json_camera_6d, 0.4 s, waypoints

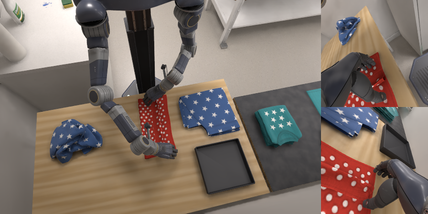R 21 234 1016, -2 40 92, 100 -1 2, 78, tips 15 0 125, 21 93 125, 4 93 125, -12 93 122, -28 94 108. L -42 -53 1140, -1 40 92, 95 -28 13, 78, tips 15 0 124, 21 -93 125, 4 -94 126, -13 -94 121, -28 -94 108. Base. Camera 1852, 1 -40 -92
{"right": {"position": [0.021, 0.234, 1.016], "rotation": [-0.016, -0.917, 0.398, 1.000, -0.007, 0.024], "gripper": 0.078, "thumb": [0.015, 0.000, 0.125], "index": [0.021, 0.093, 0.125], "middle": [0.004, 0.093, 0.125], "ring": [-0.012, 0.093, 0.122], "little": [-0.028, 0.094, 0.108]}, "left": {"position": [-0.042, -0.053, 1.140], "rotation": [-0.306, -0.874, 0.377, 0.952, -0.276, 0.134], "gripper": 0.078, "thumb": [0.015, 0.000, 0.124], "index": [0.021, -0.093, 0.125], "middle": [0.004, -0.094, 0.126], "ring": [-0.013, -0.094, 0.121], "little": [-0.028, -0.094, 0.108]}, "base": [0.000, 0.000, 0.000]}

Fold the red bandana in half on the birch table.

{"right": {"position": [0.095, 0.223, 1.031], "rotation": [-0.016, -0.916, 0.400, 1.000, -0.012, 0.013], "gripper": 0.078, "thumb": [0.015, -0.001, 0.124], "index": [0.022, 0.093, 0.126], "middle": [0.004, 0.093, 0.125], "ring": [-0.012, 0.093, 0.122], "little": [-0.028, 0.095, 0.107]}, "left": {"position": [0.030, -0.064, 1.156], "rotation": [-0.307, -0.874, 0.377, 0.952, -0.276, 0.133], "gripper": 0.078, "thumb": [0.015, 0.000, 0.124], "index": [0.021, -0.093, 0.126], "middle": [0.004, -0.094, 0.126], "ring": [-0.013, -0.093, 0.121], "little": [-0.028, -0.095, 0.107]}, "base": [0.000, 0.000, 0.000]}
